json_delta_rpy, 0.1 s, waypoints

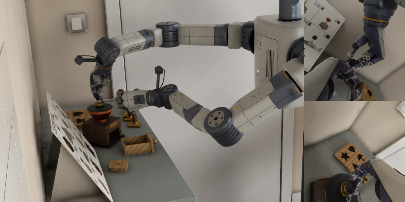R 660 -338 189, 0 0 -100, 19 -98 0, 24, tips 15 26 124, 24 67 126, 6 64 125, -10 42 56, -22 42 51. L 568 -336 181, 24 -96 -17, -97 -24 0, 11, tips 15 -34 124, 21 -60 126, 4 -60 125, -12 -61 122, -27 -63 109. Camera 842 1465 747, -20 -93 -31, -97 23 -6

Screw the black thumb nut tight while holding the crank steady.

{"right": {"position": {"x": -1.0, "y": -0.8, "z": -0.3}, "rotation": {"roll": 0.5, "pitch": -0.2, "yaw": 38.5}, "grip": 0.27, "thumb": {"thumb_x": 0.1, "thumb_y": -0.7, "thumb_z": 0.0}, "index": {"index_x": 0.1, "index_y": 1.5, "index_z": 0.0}, "middle": {"middle_x": 0.0, "middle_y": 2.9, "middle_z": 0.0}, "ring": {"ring_x": 0.0, "ring_y": 0.0, "ring_z": 3.0}, "little": {"little_x": 0.0, "little_y": -1.0, "little_z": 3.0}}, "left": {"position": {"x": -0.3, "y": 0.2, "z": 0.1}, "grip": 0.11, "thumb": {"thumb_x": 0.0, "thumb_y": -0.2, "thumb_z": 0.6}, "index": {"index_x": 0.0, "index_y": -0.7, "index_z": 0.1}, "middle": {"middle_x": 0.0, "middle_y": 0.4, "middle_z": -0.7}, "ring": {"ring_x": 0.0, "ring_y": -0.5, "ring_z": -0.1}, "little": {"little_x": 0.1, "little_y": 0.0, "little_z": 0.0}}}
